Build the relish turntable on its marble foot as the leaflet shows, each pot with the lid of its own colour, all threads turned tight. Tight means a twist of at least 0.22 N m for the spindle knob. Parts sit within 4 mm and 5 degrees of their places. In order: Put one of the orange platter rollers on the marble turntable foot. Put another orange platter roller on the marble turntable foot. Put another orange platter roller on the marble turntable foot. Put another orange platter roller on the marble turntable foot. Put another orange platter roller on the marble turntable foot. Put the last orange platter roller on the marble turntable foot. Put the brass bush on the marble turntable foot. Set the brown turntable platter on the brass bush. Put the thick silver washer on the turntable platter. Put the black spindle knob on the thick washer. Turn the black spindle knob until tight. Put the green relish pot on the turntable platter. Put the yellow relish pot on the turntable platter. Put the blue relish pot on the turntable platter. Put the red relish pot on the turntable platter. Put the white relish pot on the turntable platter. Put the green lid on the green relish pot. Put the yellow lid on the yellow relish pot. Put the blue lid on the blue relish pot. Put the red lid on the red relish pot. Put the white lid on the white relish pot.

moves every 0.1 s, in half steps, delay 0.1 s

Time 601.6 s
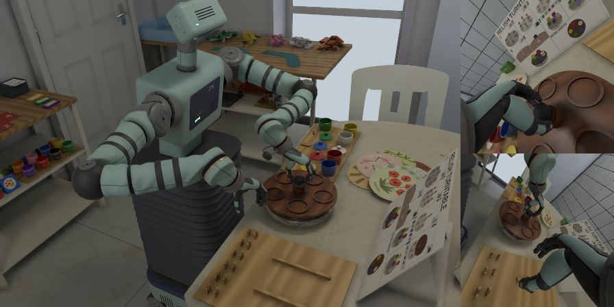C532 R502676457500600500586500550052t513507605i520572605m505572605e411632438 L544696511500600499401500514039t513487604i520435605m505434605e558650581

hold
hold
hold
hold
Lt500497500i500503500m501503500
L499498502500504500500t500495500i500505500m501505500
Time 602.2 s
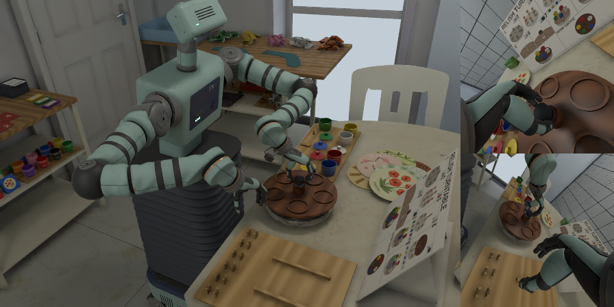C532 R502676458500600500586500550052t513507605i520572605m505572605e411632438 L544695511500600500400500509039t513486604i520435605m505435605e558648579

L499498502500506500500t500495500m500505500
L498496503500510500500t500496500i500505500m500505500
L498496503500528500500t500499500i500505500m500505500
L499498504500552500500t500501500i500505500m500505500
L499498504500578500500t500496499i500501499m500502499
